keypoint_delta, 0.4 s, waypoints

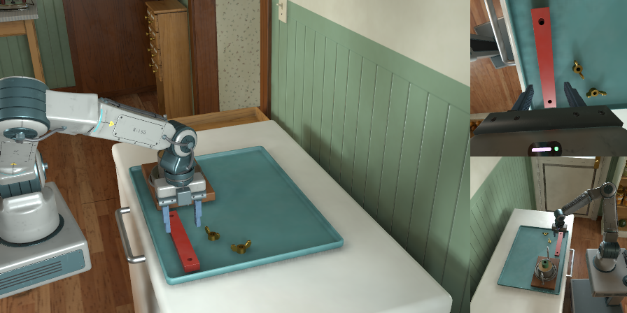R -140 747 1123, -1 100 0, 95 1 31, 62. Camera 826, -1 45 89, 100 2 0

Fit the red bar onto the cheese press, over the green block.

R499522497500500499500500499
